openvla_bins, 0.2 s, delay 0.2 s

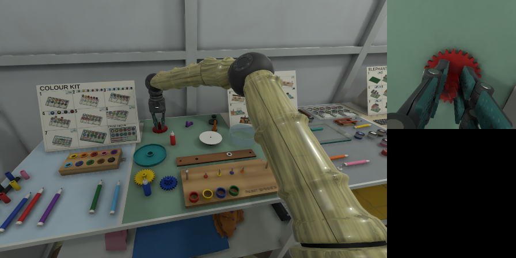R -184 -22 910, -1 84 54, -99 9 -15, 19. Base. Camera 1304, 0 -84 -54

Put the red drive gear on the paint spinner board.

128 123 124 128 128 128 0 128 128 128
